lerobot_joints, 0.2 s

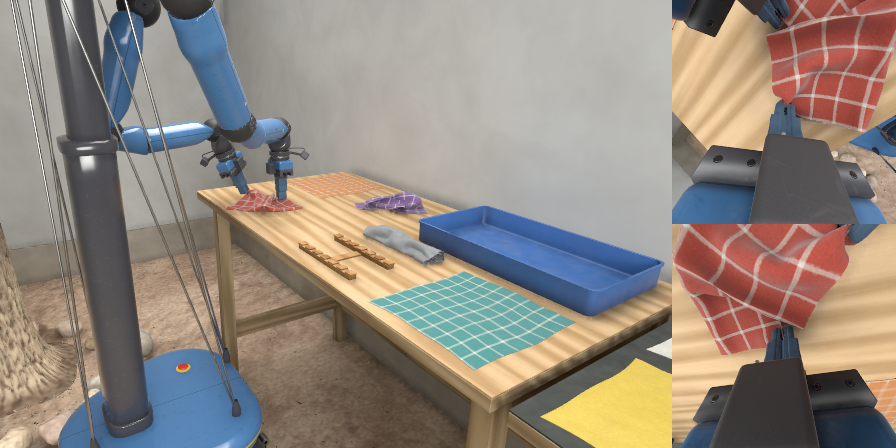R joints -43 30 57 -1 -88 -136, 463 138 25, 0 -3 -100, 1 100 -3, 4. L joints 2 -27 121 3 -71 -59, 359 213 42, 39 -4 -92, -77 -56 -31, 2. Torso joints 735. Base. Camera -262 -1316 478, 52 79 -32, 84 -54 1
{"right_j1.pos": -43.3, "right_j2.pos": 29.7, "right_j3.pos": 57.3, "right_j4.pos": -1.4, "right_j5.pos": -88.3, "right_j6.pos": -136.2, "right_grip.pos": 4, "left_j1.pos": 1.8, "left_j2.pos": -26.5, "left_j3.pos": 121.1, "left_j4.pos": 3.2, "left_j5.pos": -71.4, "left_j6.pos": -58.7, "left_grip.pos": 2, "t1.pos": 735.4, "forward.pos": 0.0, "left.pos": 0.0, "turn_left.pos": 0.0}

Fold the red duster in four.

{"right_j1.pos": -43.0, "right_j2.pos": 28.9, "right_j3.pos": 59.8, "right_j4.pos": -1.3, "right_j5.pos": -89.6, "right_j6.pos": -135.1, "right_grip.pos": 0, "left_j1.pos": 1.1, "left_j2.pos": -26.2, "left_j3.pos": 121.9, "left_j4.pos": 2.2, "left_j5.pos": -73.2, "left_j6.pos": -57.4, "left_grip.pos": 6, "t1.pos": 735.4, "forward.pos": 0.0, "left.pos": 0.1, "turn_left.pos": 0.0}
